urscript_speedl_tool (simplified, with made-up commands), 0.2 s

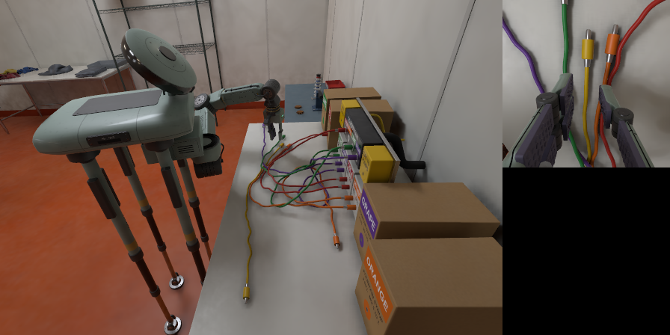R 78 590 1134, 9 98 15, 86 0 -51, 28. Base. Camera 682, -4 56 83, 100 8 0

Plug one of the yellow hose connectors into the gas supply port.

speedl(in_tool([-0.030, 0.001, 0.163, 0.01, 0.00, 0.12]), a=5)
rq_move(196)
set_base([0.000, 0.000, 0.00])
